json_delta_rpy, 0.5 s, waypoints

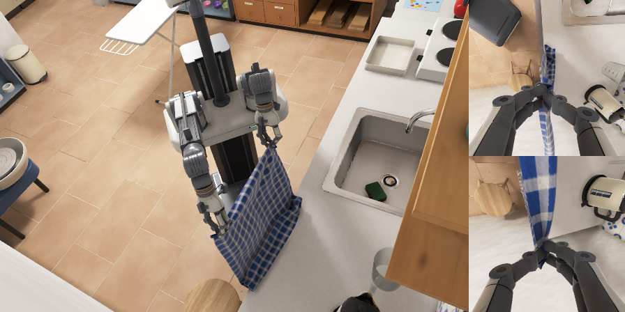R 763 -179 1281, 47 -1 -88, 65 67 34, 0, tips 0 -11 146, 12 3 146, -12 4 147. L 495 93 1282, 29 -4 -96, 76 62 20, 0, tips 0 4 145, 12 -8 146, -12 -9 146. Camera 1329 -107 2336, -62 4 -78, 28 94 -17

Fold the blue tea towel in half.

{"right": {"position": {"x": 27.5, "y": -66.4, "z": 95.2}, "rotation": {"roll": -2.6, "pitch": -16.9, "yaw": -2.5}, "thumb": {"thumb_x": 0.0, "thumb_y": 31.1, "thumb_z": -19.3}, "index": {"index_x": 0.0, "index_y": -21.9, "index_z": -12.4}, "middle": {"middle_x": 0.0, "middle_y": -24.9, "middle_z": -15.7}}, "left": {"position": {"x": 28.4, "y": -65.0, "z": 95.0}, "rotation": {"roll": -2.0, "pitch": -3.6, "yaw": -3.8}, "thumb": {"thumb_x": 0.0, "thumb_y": -29.0, "thumb_z": -19.3}, "index": {"index_x": 0.0, "index_y": 22.4, "index_z": -11.7}, "middle": {"middle_x": 0.0, "middle_y": 23.5, "middle_z": -12.6}}}
